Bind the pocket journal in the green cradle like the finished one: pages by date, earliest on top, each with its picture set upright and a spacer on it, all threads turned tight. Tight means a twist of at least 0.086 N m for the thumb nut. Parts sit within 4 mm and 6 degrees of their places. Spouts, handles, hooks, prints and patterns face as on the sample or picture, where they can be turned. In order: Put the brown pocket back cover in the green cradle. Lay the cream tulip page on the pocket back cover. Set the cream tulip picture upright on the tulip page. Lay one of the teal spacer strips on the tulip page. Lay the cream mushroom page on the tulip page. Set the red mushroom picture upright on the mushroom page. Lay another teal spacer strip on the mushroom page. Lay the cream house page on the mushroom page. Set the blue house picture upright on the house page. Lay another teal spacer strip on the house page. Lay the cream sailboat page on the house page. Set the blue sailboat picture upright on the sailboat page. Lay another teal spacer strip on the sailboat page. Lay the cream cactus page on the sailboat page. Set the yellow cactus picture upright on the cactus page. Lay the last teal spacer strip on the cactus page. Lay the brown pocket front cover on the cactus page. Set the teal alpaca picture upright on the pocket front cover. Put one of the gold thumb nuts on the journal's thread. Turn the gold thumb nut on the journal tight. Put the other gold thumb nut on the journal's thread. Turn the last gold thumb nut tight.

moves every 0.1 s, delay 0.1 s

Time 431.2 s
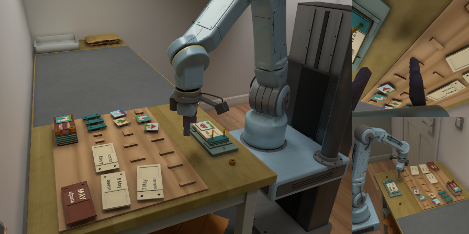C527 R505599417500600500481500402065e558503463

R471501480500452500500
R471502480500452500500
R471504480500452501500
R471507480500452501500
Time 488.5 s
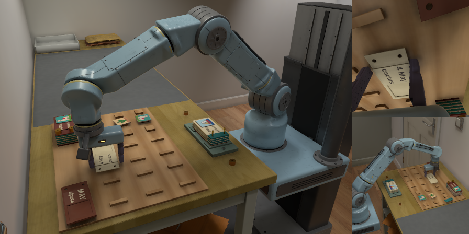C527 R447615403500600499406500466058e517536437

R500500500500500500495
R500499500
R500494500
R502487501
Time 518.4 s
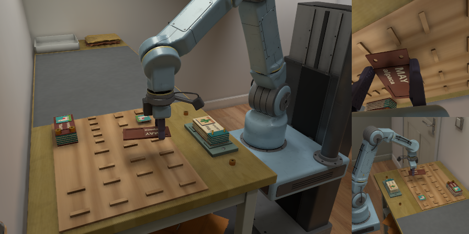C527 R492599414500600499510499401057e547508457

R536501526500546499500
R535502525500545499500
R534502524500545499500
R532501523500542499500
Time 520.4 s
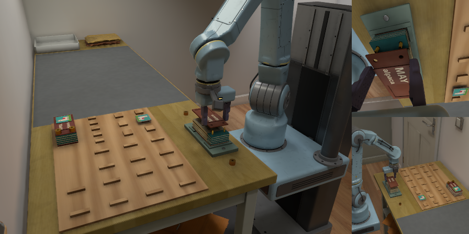C527 R520601434500600500408500460057e569500476

R502502496
R501503497
R500503499
R500503500
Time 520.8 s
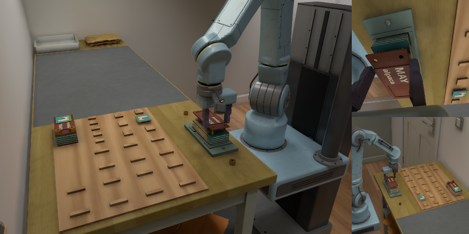C527 R521602433500600500409500459057e569500475

R500503500
hold
R500501500
R500502500
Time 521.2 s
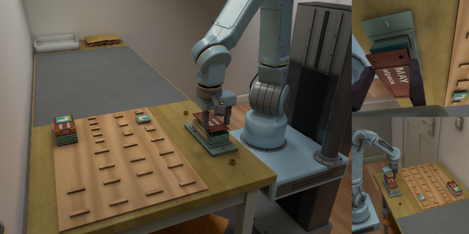C527 R521603432500600500409500459057e568500475

R500504500
R500505500
R500505500
R500504500
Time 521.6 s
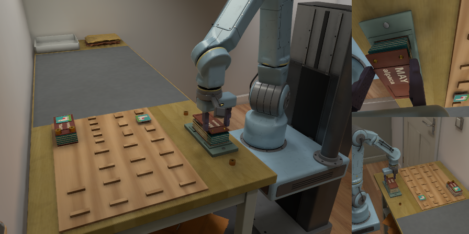C527 R521604432500600500409500459057e568500474

R500503500
hold
R500501500
hold
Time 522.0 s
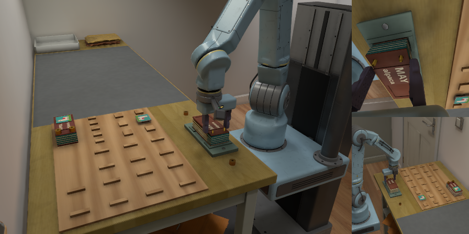C527 R521606432500600500409500459057e567500473

hold
hold
R500501500500500500510
R500501500500500500506
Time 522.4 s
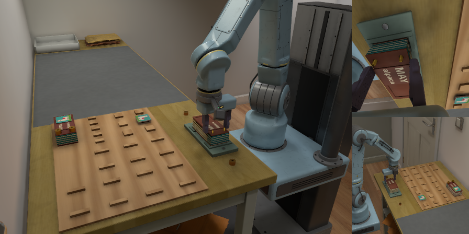C527 R521606432500600500409500459057e567500473

hold
hold
R500498500
R499493500
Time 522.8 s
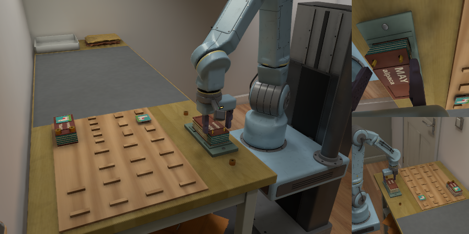C527 R521606432500600500409500459063e567500473

R498488500500499500500
R498486501500497500500
R497487503500494500487
R492492507500484500500
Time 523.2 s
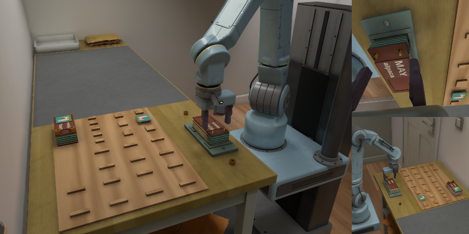C527 R520602433500600500410500457063e569500475

R487497512500473500500
R483500515500466501500
R481500517500462501500
R481500518501461500500
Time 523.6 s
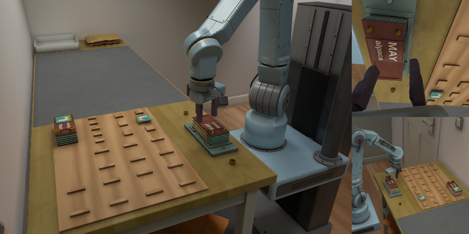C527 R515600437500600500430500429050e568500476

R482500518501462500500
R482500517500461501500
R481500517500461501500
R480500518500460500500
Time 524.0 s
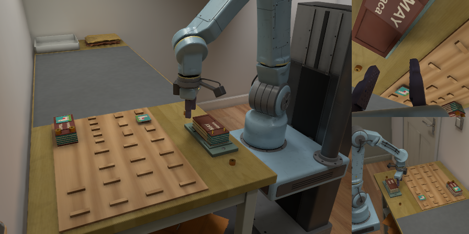C527 R507600445500600500481500402050e566500476

R480501518501460500500
R481501518501460501500
R481501518500460501500
R481504518500460500500
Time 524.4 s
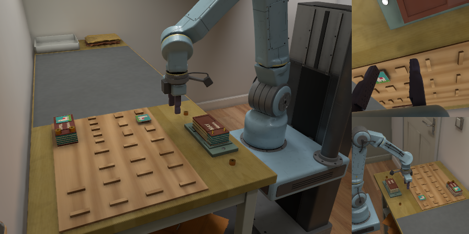C527 R498600452500600500539500408050e561501475

R481506518501459500500
R481508518501458501500
R480510519500459501500
R479512519500458500500
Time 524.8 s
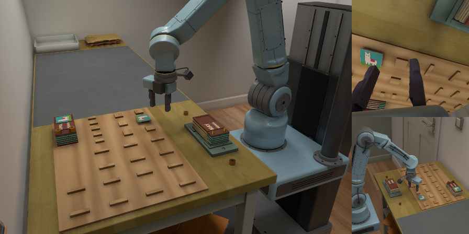C527 R489603461500600500589500454050e552503474

R479512519500457500500
R481511518500459501500
R483509516500464501500
R487506512501473500500
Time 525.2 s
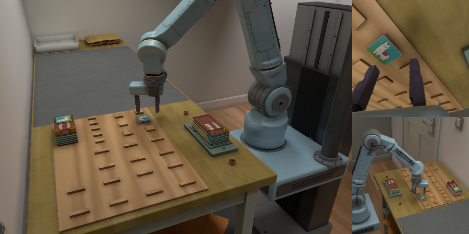C527 R480608469500600500599500513050e543506476

R492504508501483500500e492503500
R496502505500490500500e497501499
hold
R499500501500499500500
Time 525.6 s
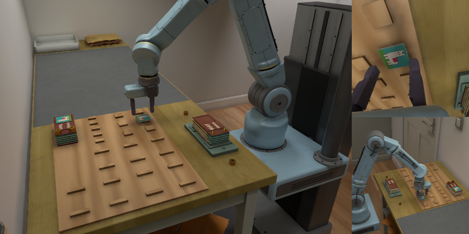C527 R477609472500600500594500535050e541507476

hold
hold
R500504500
R499508500
R499510500
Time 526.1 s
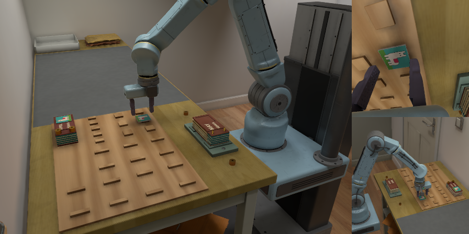C527 R477610472500600500593500536050e539507476

R500510500
R500507500500499500500
R500504500500499500490
hold
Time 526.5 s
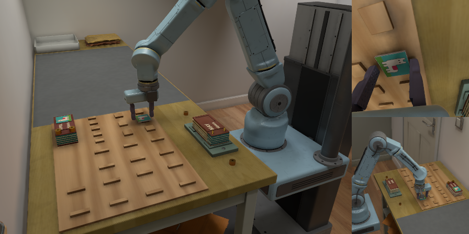C527 R476614472500600500593500537050e537508476

hold
hold
R500499500
R500493500500501500497
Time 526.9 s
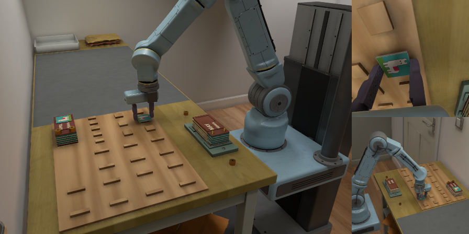C527 R477614472500600500593500537043e537508476

R501485499500502500497
R504473497500509500497
R508466495500519500500
R514474492500531500500
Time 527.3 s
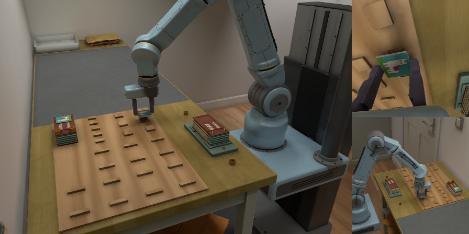C527 R477608471500600500595500531043e542506476

R518488489499539500500
R519497488500543500500
R519499488500544500500
R519501488500544500500
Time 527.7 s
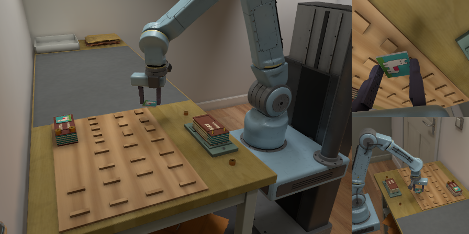C527 R484600467500600500598500478043e552503476

R519500489499543500500
R518500489499542499500
R518500489500542499500
R518501488500543499500
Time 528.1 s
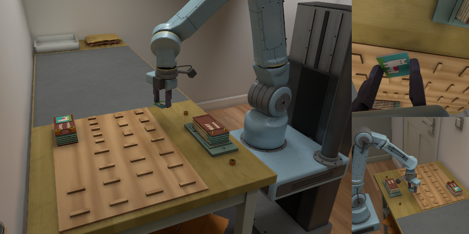C527 R492600463500600500565500424043e558501476

R518500488500542500500
R518500489500541500500
R518501489500542500500
R517501489499542499500
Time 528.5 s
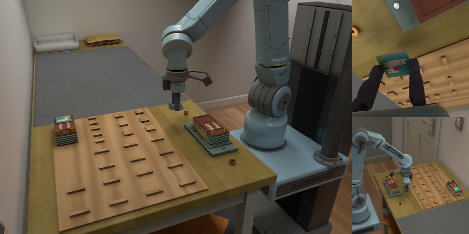C527 R500600458500600500508500400043e563500478

R517501489499540499500
R518501489500540500500
R518502489500540500500
R516501490499539500500
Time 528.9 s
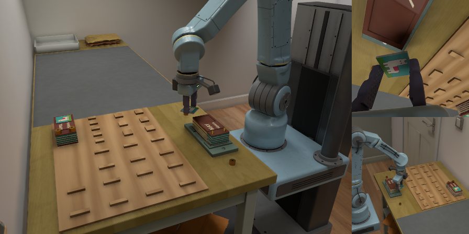C527 R508601453500600500449500414043e568500479

R515501491499537499500
R513501492500530499500
R508500495500519500500
R504500497500510500500
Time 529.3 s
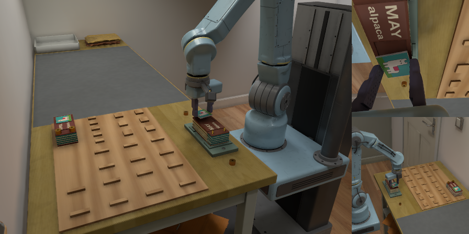C527 R515601449500600500413500451043e571499481

R502500499500505500500
hold
R501500500
hold
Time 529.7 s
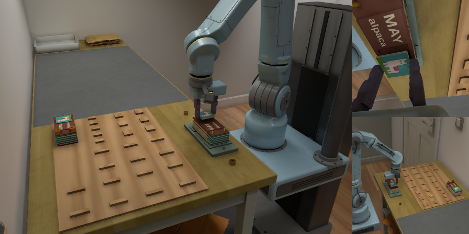C527 R516601448500600500408500461043e571499481

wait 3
R500501500
R500502500
R500504500
R500504499
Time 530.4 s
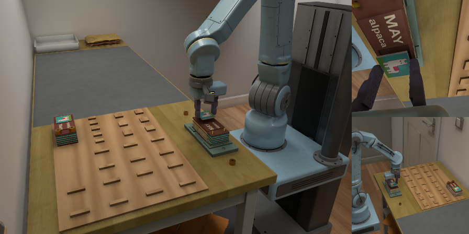C527 R516602448500600500408500460043e571499481

R500504499500499500500
R500504500
R500505500
R500506500
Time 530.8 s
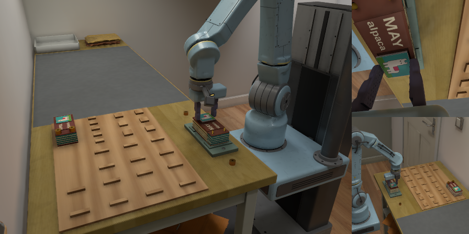C527 R516604448500600500409500460043e570499480

R500506500
R500505500
R500500500
hold
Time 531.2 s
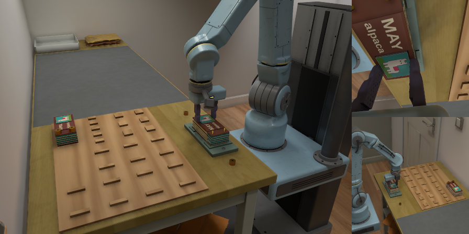C527 R516605448500600500409500460043e569499479

hold
R500500500
hold
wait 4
R500499500500500500506
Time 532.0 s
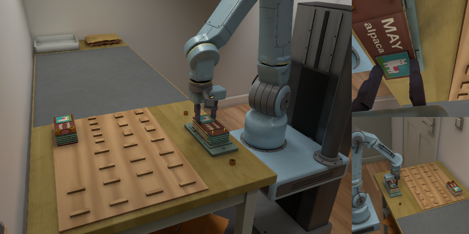C527 R516605448500600500408500460043e569499479

hold
R500500500
hold
R500497500
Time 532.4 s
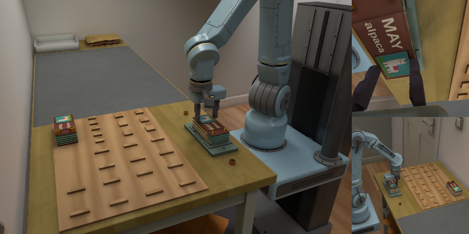C527 R516605448500600500409500460049e569499479

R500491500
R501488497500496500500
R504488492500489500500
R508491485500479500474
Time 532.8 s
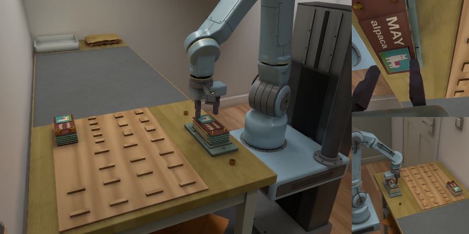C527 R516601447500600500410500456049e571499481

R512496477500468500500
R515499470500459500500
R517500467500454500500
R518500467500453500500
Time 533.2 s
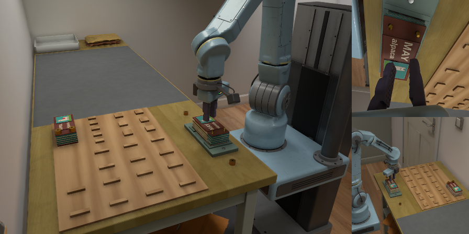C527 R523599435500600500451500413023e572499479

R518500467500453500500
R519500466500453500500
R518500466500453500500
R517501468500454500500
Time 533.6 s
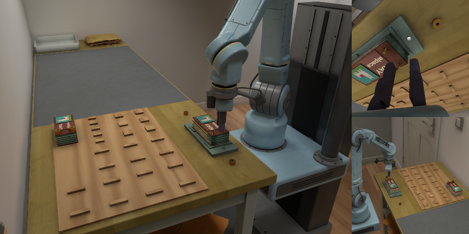C527 R530600422500600500510500401023e571500475

R517502469500456500500
R514511474500464500500
R509524483500476500500
R505528491499486500500
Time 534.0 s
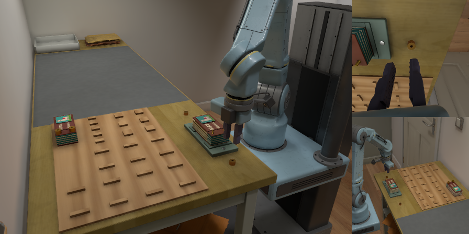C527 R537603410500600500564500423023e568501468

R503521496499493500500
R501512498500497501500
R500506499500499500500
R500502499500499500500
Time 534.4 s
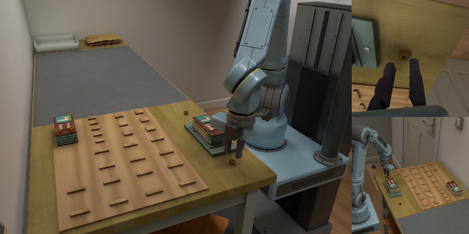C527 R538611408500600500572500430023e565503461

hold
hold
hold
R500504501
R500509502
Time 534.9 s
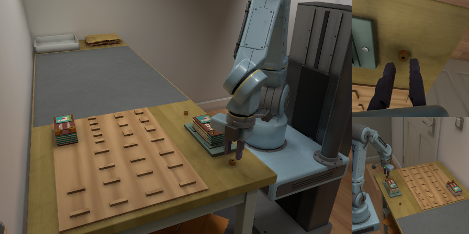C527 R538611408500600500572500431023e564503461

R500511501
R500510500
R500507500
R500504500500500500477
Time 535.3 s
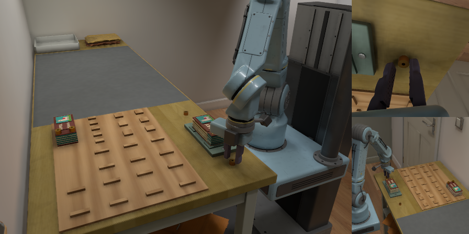C527 R538616409500600500572500431023e563504458

R500502501
hold
hold
hold
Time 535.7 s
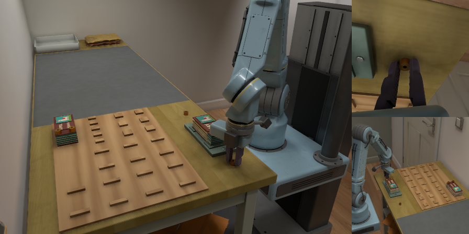C527 R538616409500600500572500431016e562504458

hold
R500499500
R500493500
R500484501500498500500
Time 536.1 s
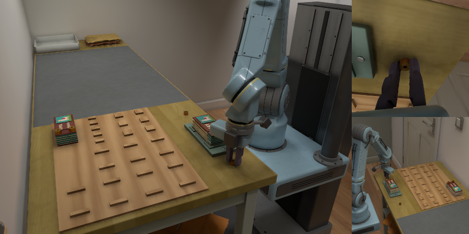C527 R538616409500600500572500431016e562504458

R500471504500491500500
R499463508500482500500
R499466514500471500500
R499477518500463500500
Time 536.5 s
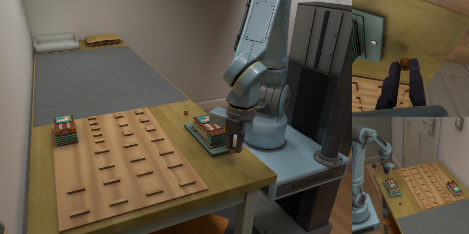C527 R538603411500600500584500446016e569501470

R498488519500458500500
R498495520500456500500
R498500520501457500500
R499500520500457501500
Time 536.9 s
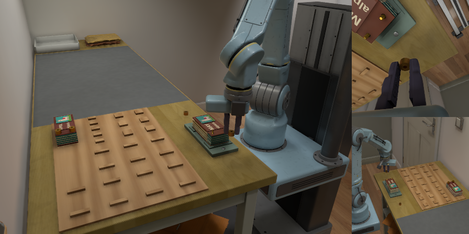C527 R537598420500600500600500505016e573499477

R499501520500456501500
R498501520500456501500
R497502520501457500500
R499502518501461500500
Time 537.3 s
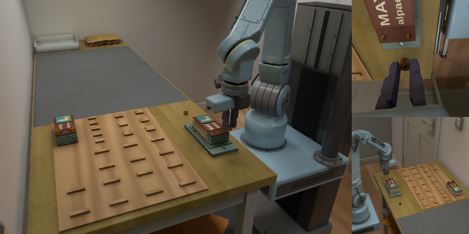C527 R536599427500600500581500558016e576499481

R499502515500466500500
R499501511500476500500
R499500507500486500500
R500500503500493500500
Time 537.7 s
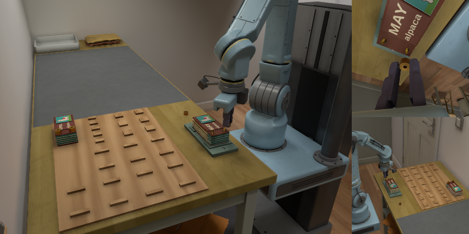C527 R535599434500600500542500591016e578499485

R500500501500496500500
hold
hold
hold
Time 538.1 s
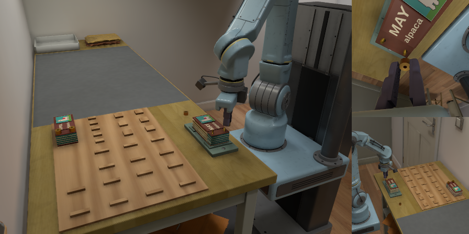C527 R535599435500600500537500593016e578499485

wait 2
R499501500
R498502501
R497503502
R496503502
R497503501
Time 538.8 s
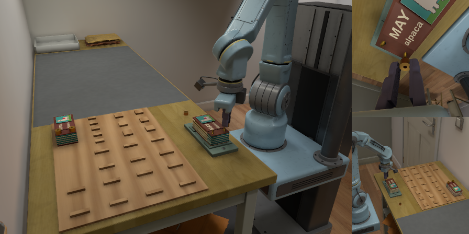C527 R534601435500600500537500593016e577499484

R498504501
R500504500
R500503500
R500503500
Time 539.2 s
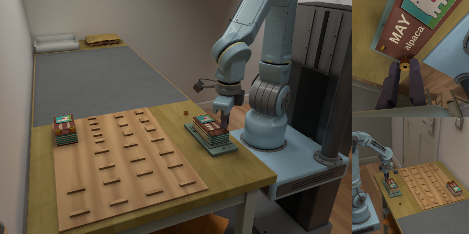C527 R534602436500600500537500593016e576499483

R500504500
R500503500
hold
hold
